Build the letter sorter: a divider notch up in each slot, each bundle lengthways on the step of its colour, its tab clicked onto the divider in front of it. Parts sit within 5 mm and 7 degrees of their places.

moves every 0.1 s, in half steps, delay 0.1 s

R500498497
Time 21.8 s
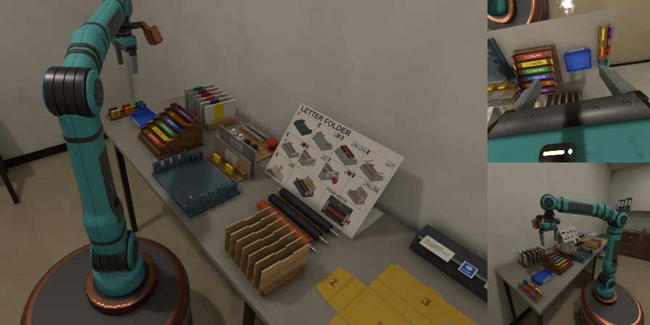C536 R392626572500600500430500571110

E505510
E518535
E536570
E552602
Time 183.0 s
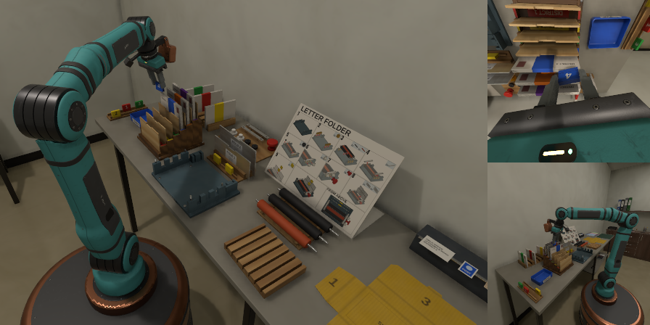C536 R428637557516597520423500564039

R527530458499528498500
R516554473499520499500
R510568493499512499500
R507568501500506500500
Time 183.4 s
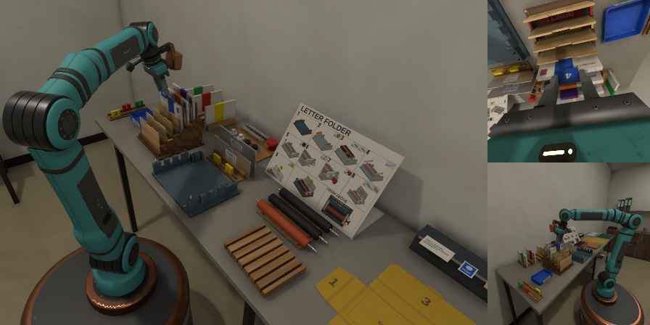C536 R432643550519597516435500576039

R506554505
R505538504
R502520501
hold
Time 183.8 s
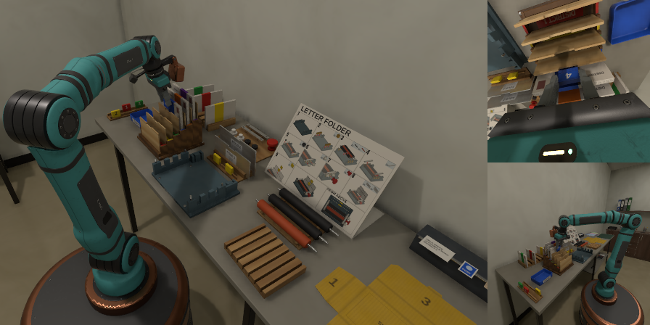C536 R434653551519597516436500577039

R500500497
hold
hold
R500500497
R500504497
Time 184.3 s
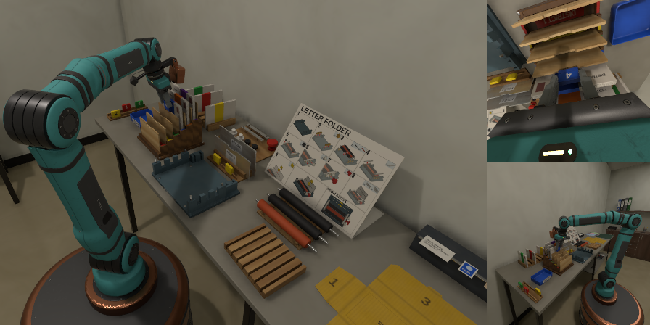C536 R434653551519597516436500577039

R500508497
R500510497
R500512497
R500512497
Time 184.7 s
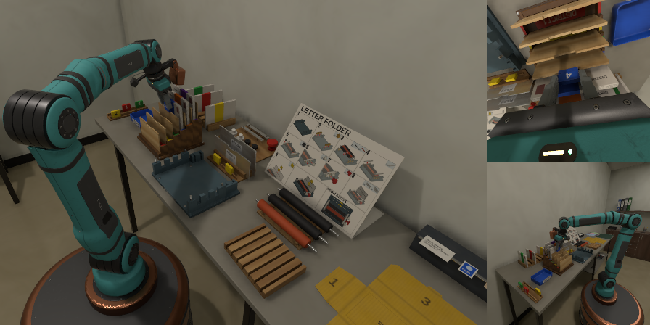C536 R434655551519597516436500577039

R498510499
R498514499
R500520500
R498498499
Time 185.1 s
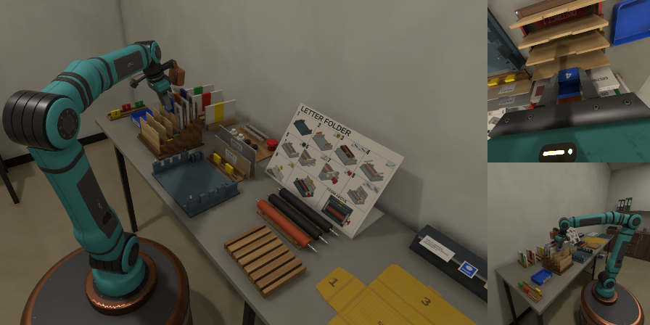C536 R434656551520596517436500577039

hold
hold
R500498497
hold
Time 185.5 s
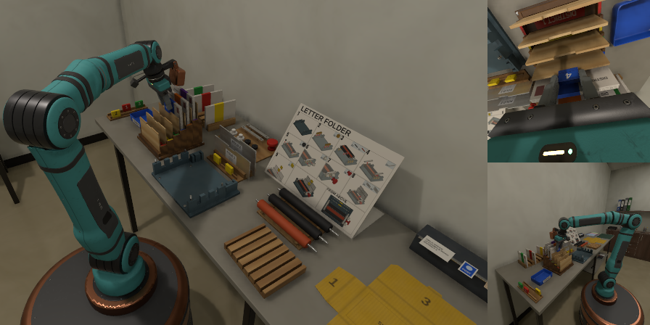C536 R434656551519597516436500577039

hold
R500494497
R500490497
R498488499
hold
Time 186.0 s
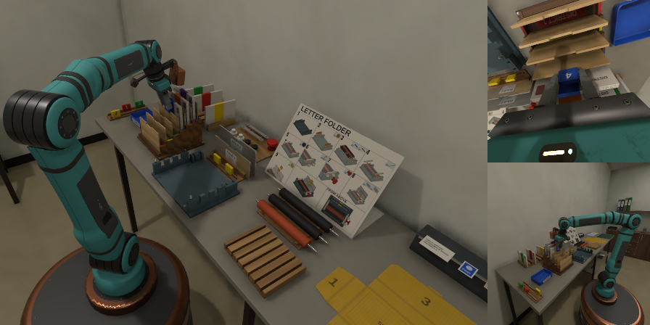C536 R434655551519597516436500577039

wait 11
R501498498
hold
R501500498
R498504499
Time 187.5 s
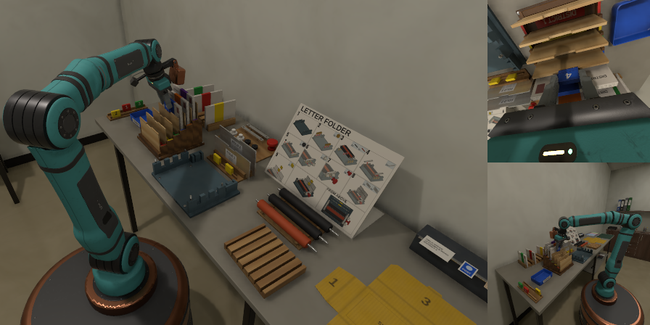C536 R434654551519597516436500577039

R498506499
R498506499
R500506497
R500506497
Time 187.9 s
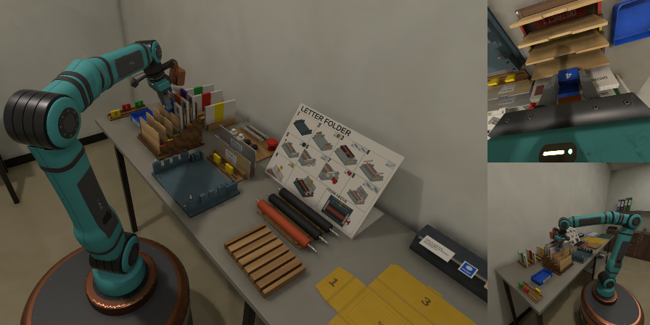C536 R434656552519597516436500577039

hold
hold
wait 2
R500502497
R500506497
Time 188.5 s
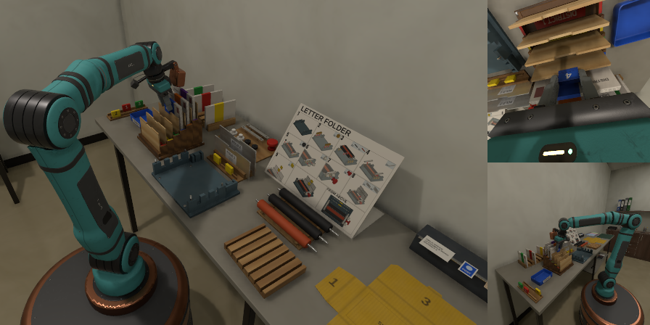C536 R434657551519597516436500577039

R498510499
R498512499
R498512499
R498516499
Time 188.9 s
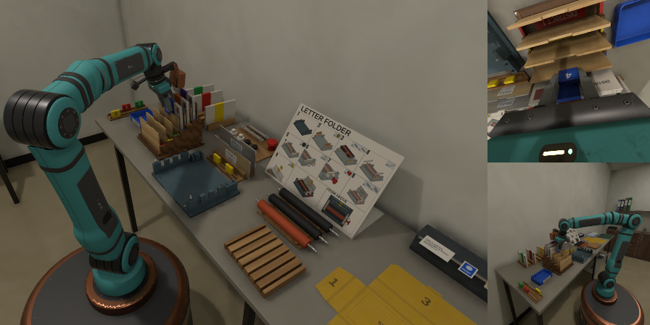C536 R434658551519597516436500577039

hold
R498498499500500500500
R500498500
hold
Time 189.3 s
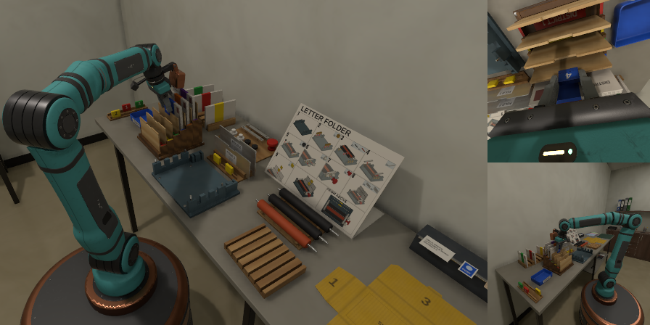C536 R434658551519597516436500577039

hold
hold
hold
R500498497500500500510
R500498497500500500509
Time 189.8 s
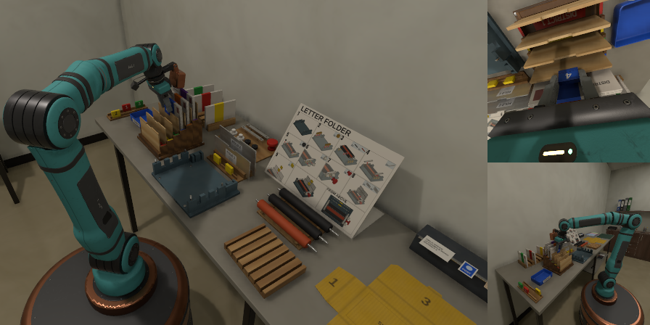C536 R434658551519597516436500577039

hold
hold
R498496499
R497484497
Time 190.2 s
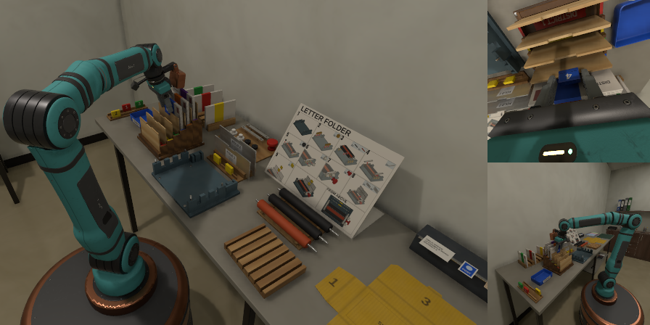C536 R434658551519597516436500577048

R497466495
R494432492
R492406494
R498396512499500502500
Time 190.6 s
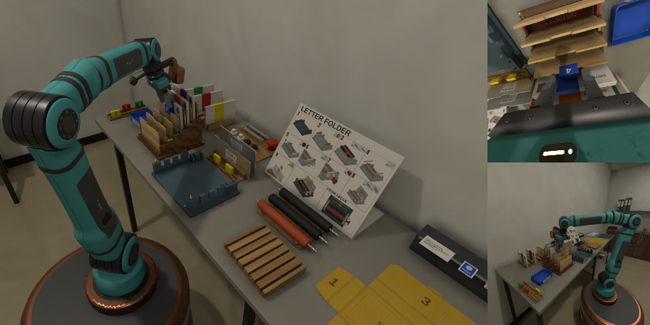C536 R433648551519597516436500577048

R509408536
R521438572496502505500
R529468600495504506500
R533494616494504508500
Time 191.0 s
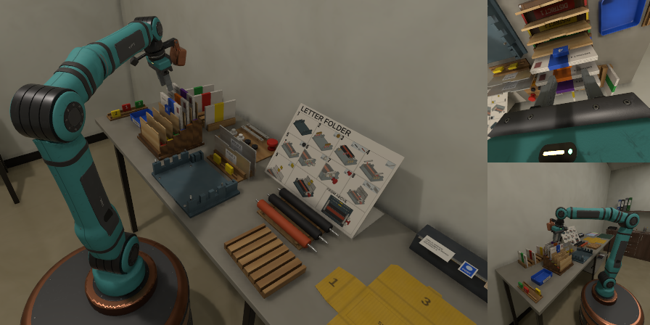C536 R436636561517598514437500577048

R536510620494502508500
R535518619494502508500
R534522617494504508479
R534524617494504508500
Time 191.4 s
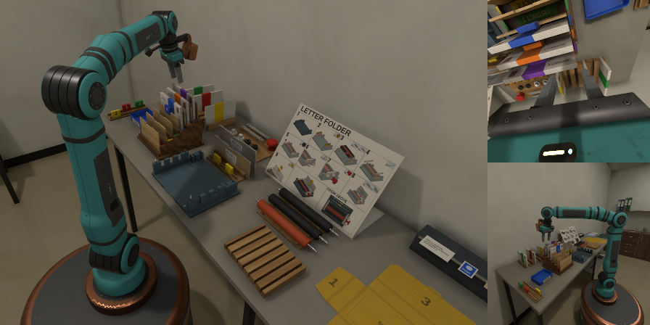C536 R442638583512599510438500579038

R535524617494504508500
R536522617495504509500
R535524618495504509500
R535526617494504508500
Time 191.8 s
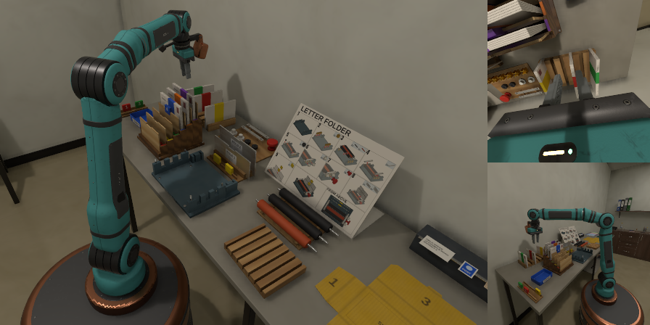C536 R448643604507600505440500580027

R534532615494502508500
R534542609494502508500
R532552602496502509500
R524564579
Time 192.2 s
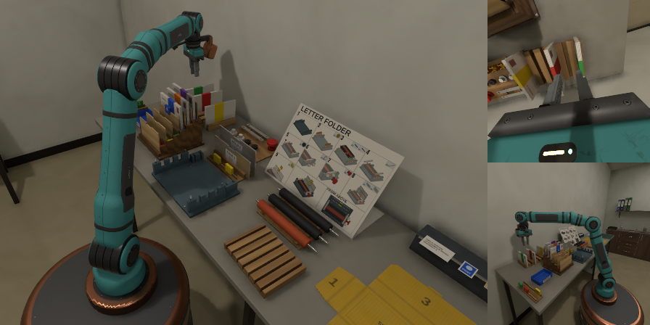C536 R454650624502600501441500581027

R516570553498502503500
R508560523
R503542507
R501522498
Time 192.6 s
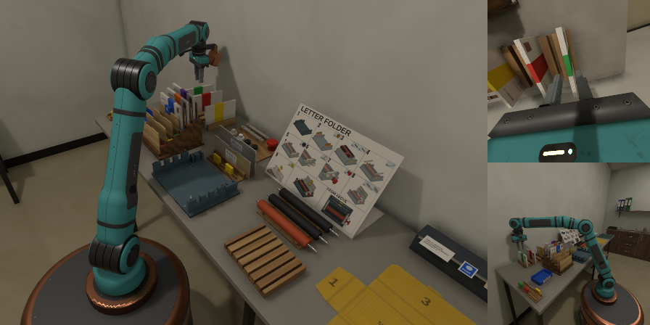C536 R456661632500600499442501581027

hold
hold
hold
R501510498
R501522498
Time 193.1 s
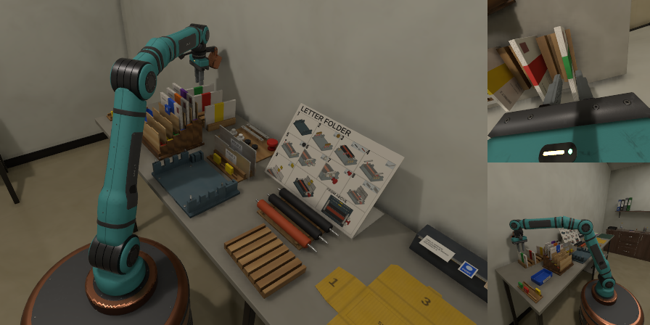C536 R457663632500600500442500581027

R500532500
R500530500
R500518497
hold
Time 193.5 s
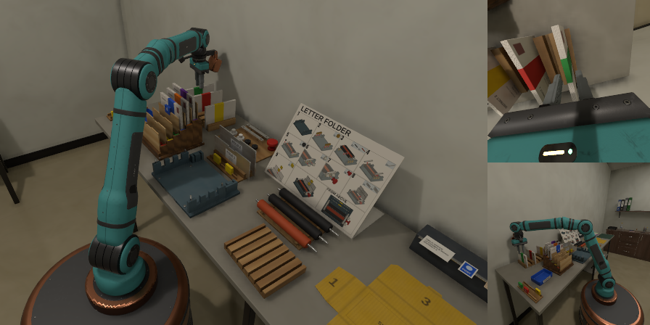C536 R457669632500600500442500581027

hold
hold
R501498498502500501473
hold
